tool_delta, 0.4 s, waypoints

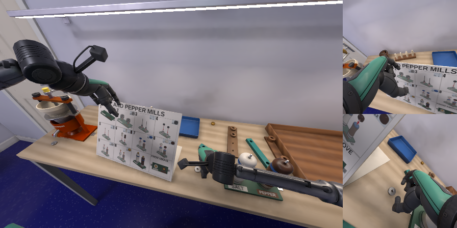R 120 479 254, 1 100 0, 6 0 100, 24, tips 17 20 106, 17 73 107, 6 44 74, -10 40 66, -21 39 60. L -205 231 348, 31 95 7, 26 -2 -97, 39, tips 15 -9 124, 15 -84 126, 6 -43 74, -10 -40 66, -21 -40 59. Base. Camera 506, -1 61 80, 100 2 0

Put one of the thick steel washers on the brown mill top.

R504499506500500500501t500500500i500500500m500500501r500500498l500500500 L400478515499500504501t500500500i500499500m500500500r500500499l500500498 B500500500
